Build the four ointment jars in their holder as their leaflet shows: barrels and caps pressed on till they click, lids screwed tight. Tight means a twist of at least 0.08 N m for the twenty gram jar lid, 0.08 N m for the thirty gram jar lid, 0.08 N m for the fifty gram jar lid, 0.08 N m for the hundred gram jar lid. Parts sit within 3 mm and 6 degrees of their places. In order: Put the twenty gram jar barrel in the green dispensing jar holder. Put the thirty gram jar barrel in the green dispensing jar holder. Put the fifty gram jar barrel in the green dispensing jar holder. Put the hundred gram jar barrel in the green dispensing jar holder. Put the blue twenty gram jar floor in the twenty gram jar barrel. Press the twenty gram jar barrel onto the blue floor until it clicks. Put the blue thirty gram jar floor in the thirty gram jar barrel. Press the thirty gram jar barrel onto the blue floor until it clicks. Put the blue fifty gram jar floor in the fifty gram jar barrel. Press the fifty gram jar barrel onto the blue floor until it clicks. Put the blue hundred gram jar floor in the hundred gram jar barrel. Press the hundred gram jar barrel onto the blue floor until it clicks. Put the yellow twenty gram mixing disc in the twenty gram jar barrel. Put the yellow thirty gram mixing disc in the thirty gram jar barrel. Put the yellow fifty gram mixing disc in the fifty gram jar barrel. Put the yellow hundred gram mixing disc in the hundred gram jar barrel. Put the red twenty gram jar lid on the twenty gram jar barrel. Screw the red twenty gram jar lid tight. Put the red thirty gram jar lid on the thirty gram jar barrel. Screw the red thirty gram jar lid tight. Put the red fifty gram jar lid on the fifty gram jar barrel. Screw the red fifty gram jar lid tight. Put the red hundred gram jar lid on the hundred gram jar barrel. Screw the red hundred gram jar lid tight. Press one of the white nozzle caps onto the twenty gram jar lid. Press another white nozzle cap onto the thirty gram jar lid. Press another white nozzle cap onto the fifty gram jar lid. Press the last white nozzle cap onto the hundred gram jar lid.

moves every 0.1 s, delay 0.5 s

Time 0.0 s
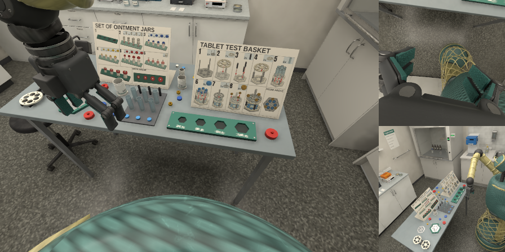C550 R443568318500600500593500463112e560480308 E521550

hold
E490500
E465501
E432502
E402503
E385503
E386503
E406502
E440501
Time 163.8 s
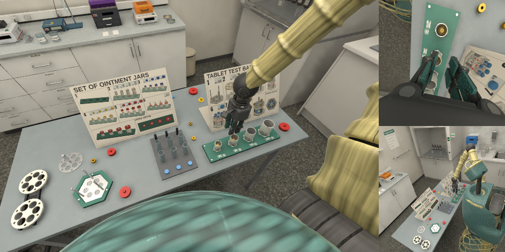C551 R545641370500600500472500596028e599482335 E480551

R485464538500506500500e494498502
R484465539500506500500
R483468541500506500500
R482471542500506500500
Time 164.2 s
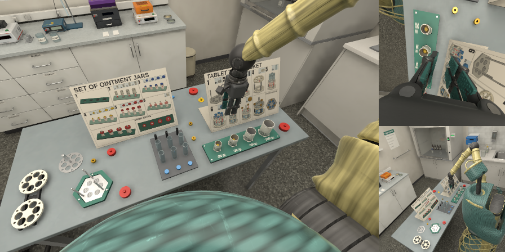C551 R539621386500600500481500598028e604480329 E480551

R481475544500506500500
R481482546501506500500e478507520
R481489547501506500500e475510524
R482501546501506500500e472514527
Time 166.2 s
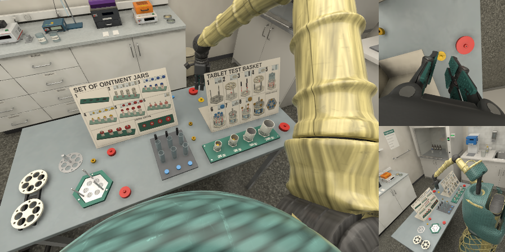C551 R513656447500600499523501597028e563516372 E480551

R500501499
hold
hold
R500503500
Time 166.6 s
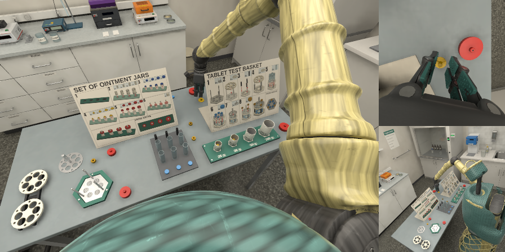C551 R513662447500600500524500597028e560521374 E480551

R500507499
R500511499
R500513499
R500511499
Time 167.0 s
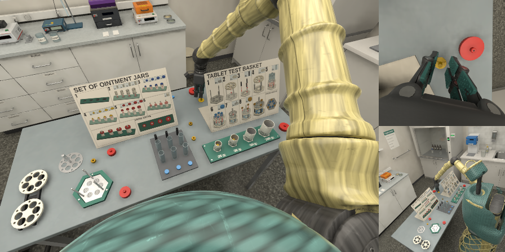C551 R513663447500600500524500597028e560521374 E480551

R500508499
hold
hold
R499499500500500500472
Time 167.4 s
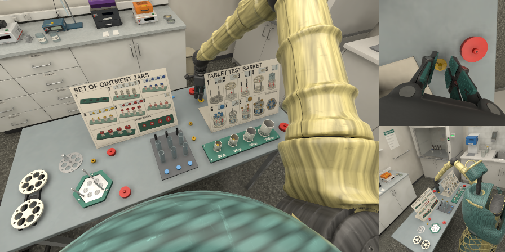C551 R513668447500600500524500597028e559524375 E480551

hold
R500500499
hold
hold
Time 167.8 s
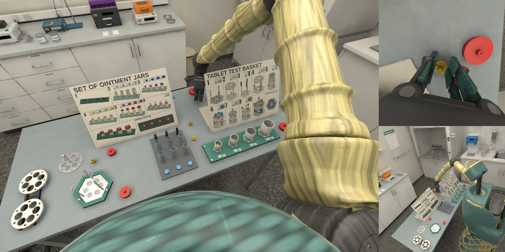C551 R513669447500600500524500597027e559525376 E480551

hold
R500497500
R500492500
R500483500
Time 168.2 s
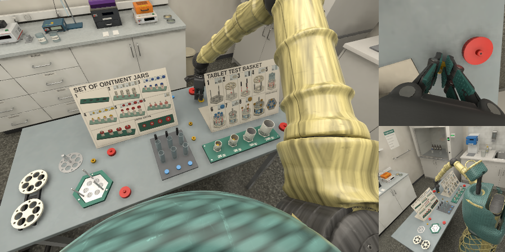C551 R513669447500600500524500597011e559525376 E480551

R501474499
R503463498500501500500e511477489
R505455498e514472486
R507450498500502499500e514470484
R507447498
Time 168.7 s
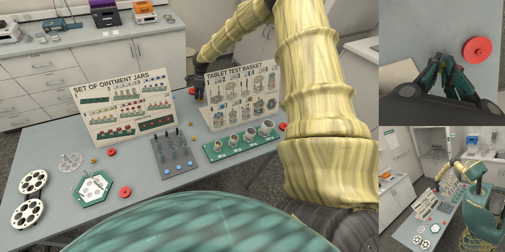C551 R513666447500600500524500597011e560523375 E480551

R508446497499502500500
R510446495499502500500
R512446494500502500500
R512447493500502500500
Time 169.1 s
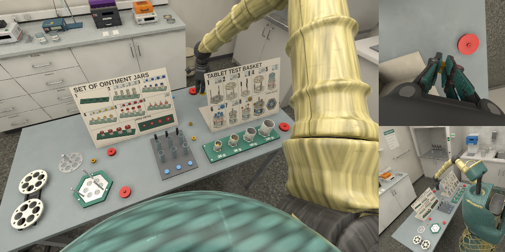C551 R515647446500600501526499597011e565511369 E480551

R514449490499502499500
R516452485499502499500e520476475
R519460478499502500500
R523468472499502500500
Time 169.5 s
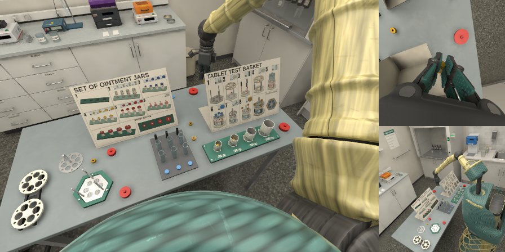C551 R519627444500600501528500596011e572497359 E480551

R525480466499502500500
R525492461499502499500
R526505458499503499500
R526515457e524491476
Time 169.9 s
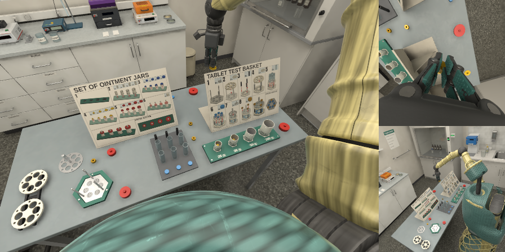C551 R527603437500600501532499595011e582486347 E480551

R525523458499502500500e523495480
R525528460500502500500e517496484
R523530461500502500500e513497488
R521532462499502499500e510499491
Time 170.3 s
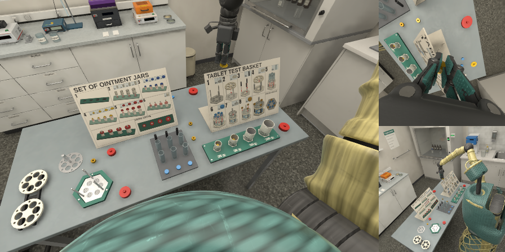C551 R537598424500600501534499594011e592477334 E480551

R521534464499502499500
R521536465500502500500
R520537467500502500500
R519538469
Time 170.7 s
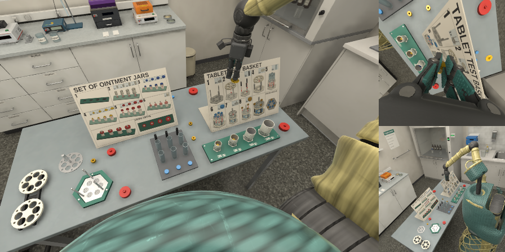C551 R548609405499600501537500593011e600475326 E480551

R515538473500502499500
R513537477e488507519
R509531484500501500500e490509519
R506525490e489509517
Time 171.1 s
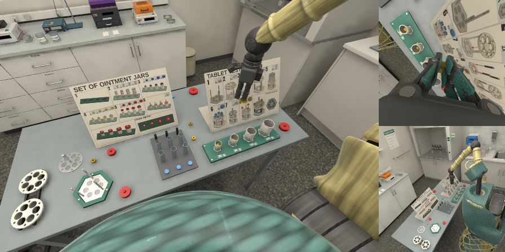C551 R558624390499600500540500592011e602475325 E480551

R503516494e491507512
R501508497
R500502499
R499500500
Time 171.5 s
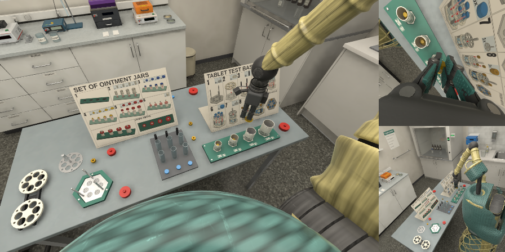C551 R565643378500600500543500590011e598479332 E480551

hold
hold
R502501499
R505503497
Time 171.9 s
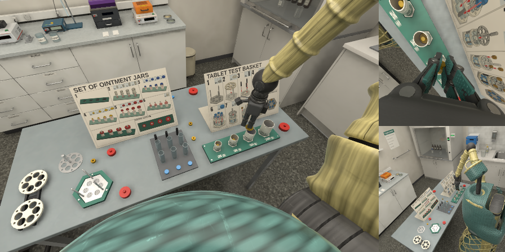C551 R566648376500600500543500590011e595481336 E480551

R506505496
R506506496
R505507497
R502508499
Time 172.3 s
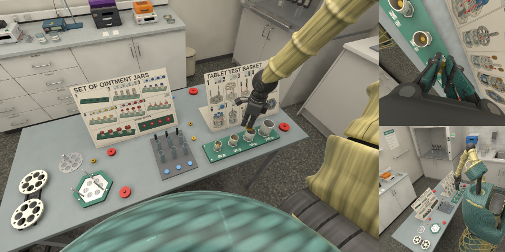C551 R566648376500600500543500590011e595481336 E480551

R500508500
R500507500
R500505499
R500503499
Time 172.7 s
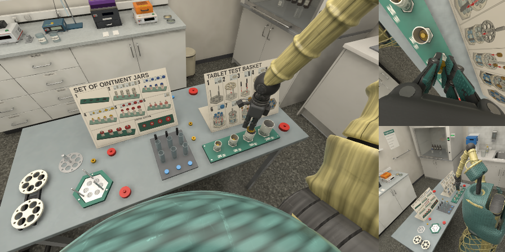C551 R569651375500600500543500590011e595482337 E480551

hold
R499500500
hold
hold
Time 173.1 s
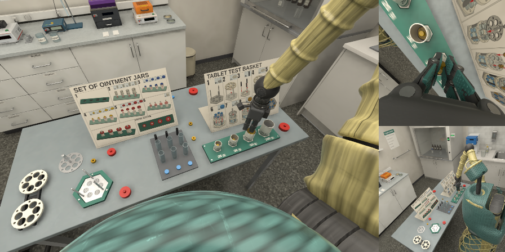C551 R569654375500600500543500590011e593484340 E480551

R500499500500500500517
hold
hold
hold
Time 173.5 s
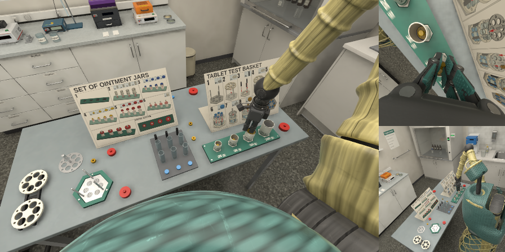C551 R569655375500600500543500590011e592484341 E480551

hold
R499499499
R499497499
hold
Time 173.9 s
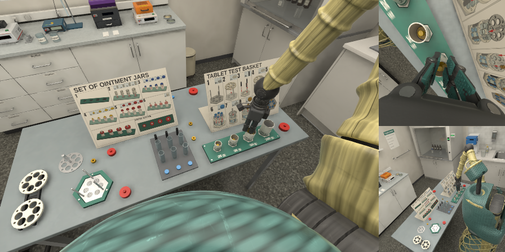C551 R569655375500600500543500590028e592484341 E480551

R500499500
hold
hold
R500497500
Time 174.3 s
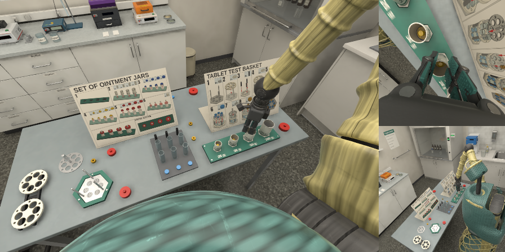C551 R569654375500600500543500590028e592483340 E480551

R499492501
R499485504
R499478508
R500469515500499500500
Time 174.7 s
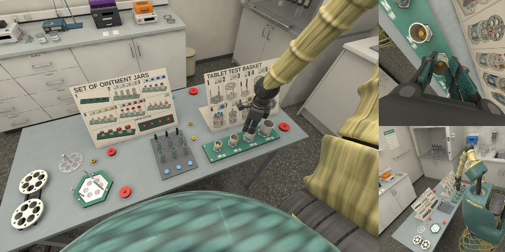C551 R569654375500600500543500590028e593483340 E480551

R500463521500498500500e529494473
R499460526500498500500e527497476
R499460531500498500500e521499481
R499461535499498499500e515500488
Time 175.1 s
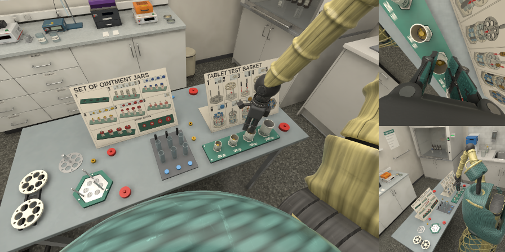C551 R569648377500600500543500590028e597481335 E480551

R498462537499498499500
R499463539500498500500
R500464540500498500500
R500466541500497500500
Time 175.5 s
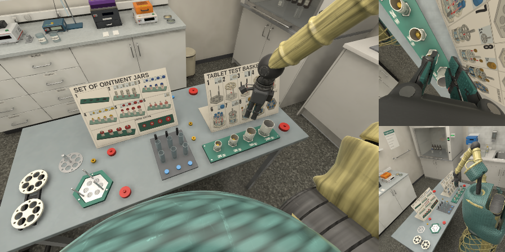C551 R569630388500600501540500592028e608479324 E480551

R497469543501497500500e499507510
R497473545501498500500e495509515
R498477546500498500500e491511520
R498483549500497500500e488513525
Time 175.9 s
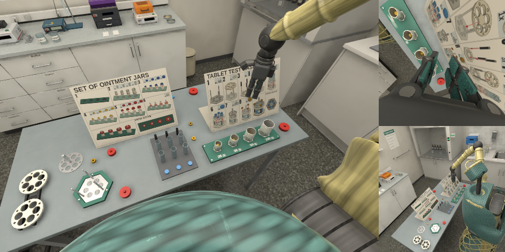C551 R569616403500600500537500593028e612480323 E480551

R497490550501497500500e485516529
R497499550501498499500e483520532
R498507549501498499500
R499517547501497500500
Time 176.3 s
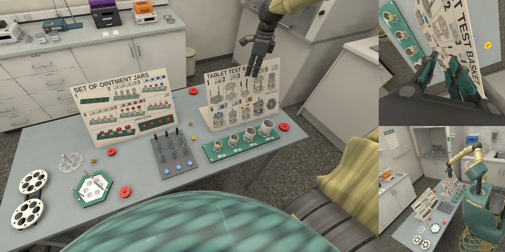C551 R569601424500600500533500594028e610483329 E480551

R500527543501497500500
R500535538501498500500
R500539535501498500500
R501542532502498500500
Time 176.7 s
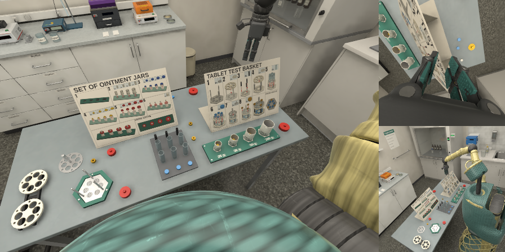C551 R568599444500600499530501595028e603492343 E480551

R501545529502498500500
R500546527501497500500
R501547526
R501548524502498500500
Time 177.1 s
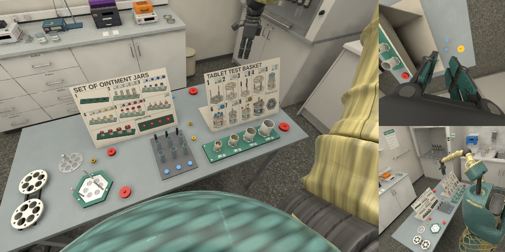C551 R568612462500600499526501596028e595507358 E480551

R501548521502498500500e489545520
R501546518501498499500e488544516
R500544515
R499536510501499500500
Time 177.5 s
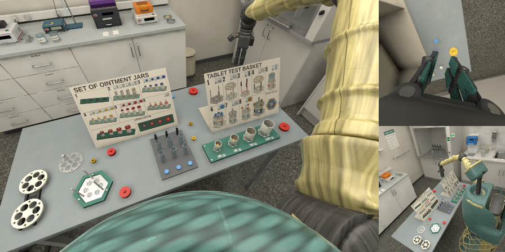C551 R569633477500600499522501597028e588525370 E480551

R499527506502499500500
R500517502
R500509500
hold
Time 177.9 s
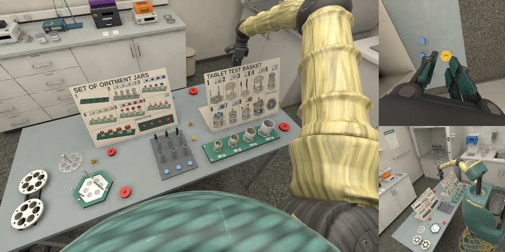C551 R569651484500600499520501598028e582545377 E480551

hold
R499500499
hold
hold
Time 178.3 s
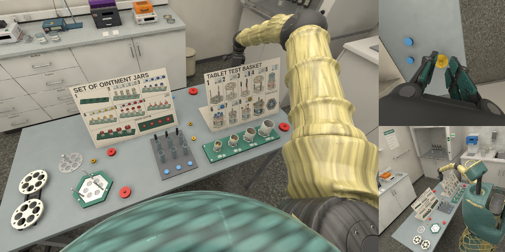C551 R569662487500600500519500598028e580552379 E480551

R499502500
R499506500
R498511500
R498513501
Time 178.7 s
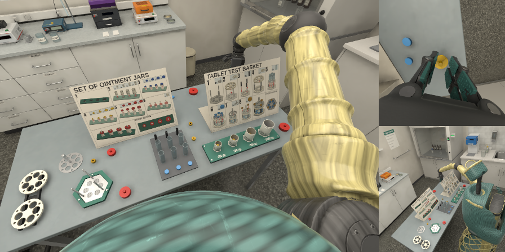C551 R569663487500600500519500598028e580552379 E480551

R498511500
R499508499
hold
hold
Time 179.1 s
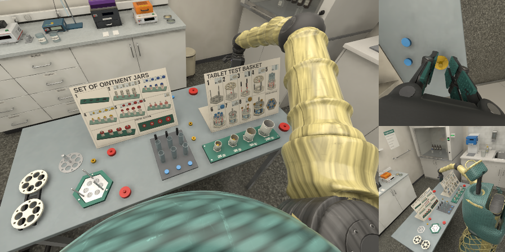C551 R569665487500600500519500598028e579554380 E480551

R499499499500500500472
hold
hold
R500499500
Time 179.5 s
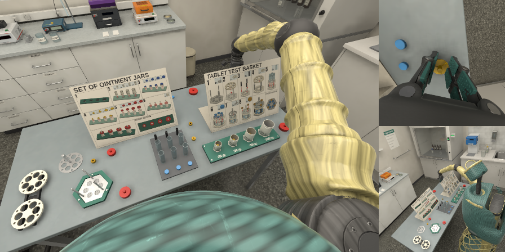C551 R569670487500600500519500598028e578557380 E480551

hold
hold
hold
R499496499
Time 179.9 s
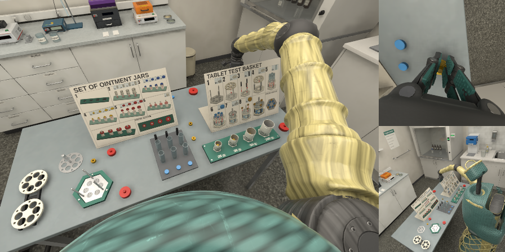C551 R569670487500600500519500598010e578557380 E480551

R499492499
R500483497
R500473495500501500500
R501463491500503500500
R501455487499504500500
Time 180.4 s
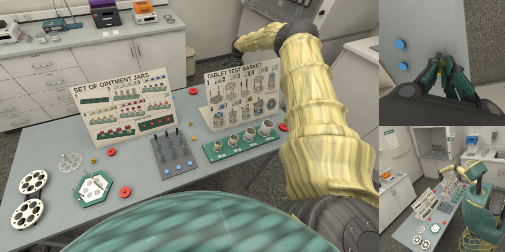C551 R569669487500600500519500598010e578557380 E480551

R502450484499504500500
R502448481499504500500e517457482
R503448479499505500500e519458480
R504449477499506500500
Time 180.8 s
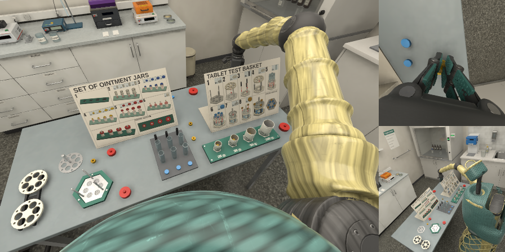C551 R569661486500600501520499598010e581546378 E480551

R503450475499506500500
R503451474499505500500
R503451472499505500500
R504453470499506500500
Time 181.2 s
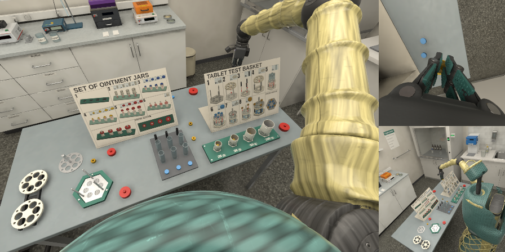C551 R570639479500600501526499596010e589526370 E480551

R506457467499506500500e516466469
R507463462498506500500e519469467
R508473457498506500500e520471465
R509483454499506499500e520474465
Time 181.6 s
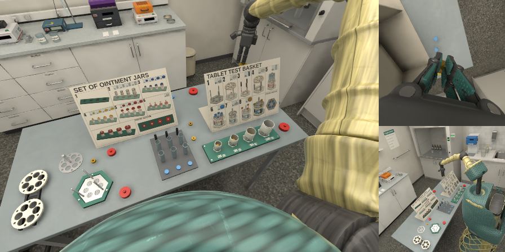C551 R572618468500600501534499594010e596508358 E480551

R510496451499506499500e519478466
R510506450499506500500
R511516451499506500500
R511524452499506500500
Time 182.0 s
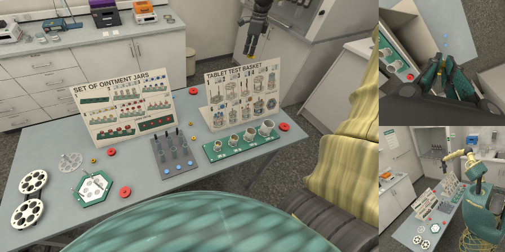C551 R575599450500600501544499590010e604493343 E480551

R510529454499505500500e513494481
R509531456499505500500e511496484
R509532457499505500500e507496488
R509534458499505500500e504496491
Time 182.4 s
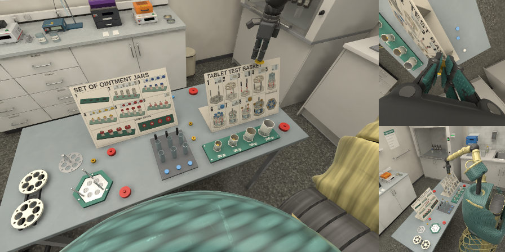C551 R579600431500600501551499586010e612484328 E480551

R508536460499505500500e501498497
R507537463500505500500e499500501
R507538468500505500500e497502507
R506537473500504500500e495505512
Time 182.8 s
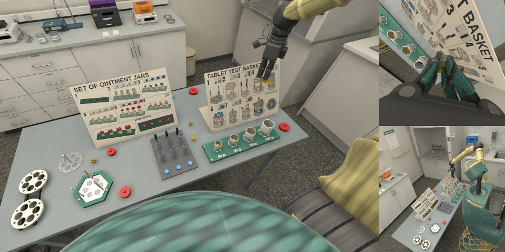C551 R584615409500600500559500581010e616482321 E480551

R504531481e494507514
R502524488500502500500e494507513
R501516493e495505510
R500508496e497503506
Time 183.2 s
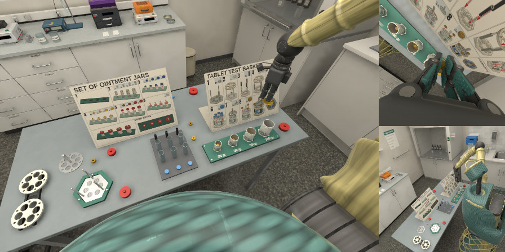C551 R587630395500600500564500577010e616482321 E480551

R500503498e499502503
Re500501501
hold
hold
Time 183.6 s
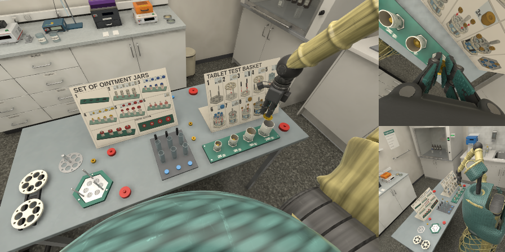C551 R589643387500600500567500574010e614484326 E480551

R501501498
R503502496
R505505495
R505507494
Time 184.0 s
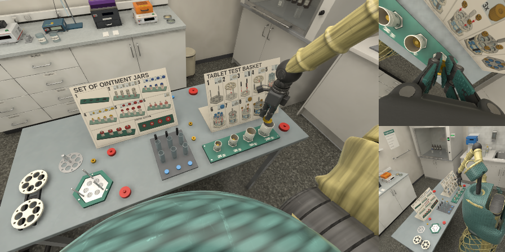C551 R589644387500600500567500574010e614485327 E480551

R504508495
R502507498
R500507499
R500507499
R500505500
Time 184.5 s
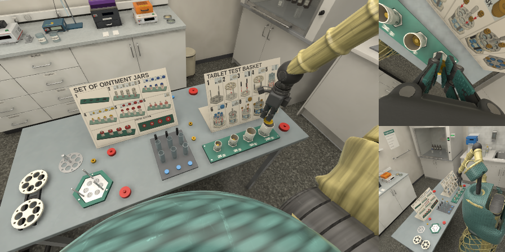C551 R591647385500600500567500574010e614486327 E480551

R500503500
hold
R499500499
hold
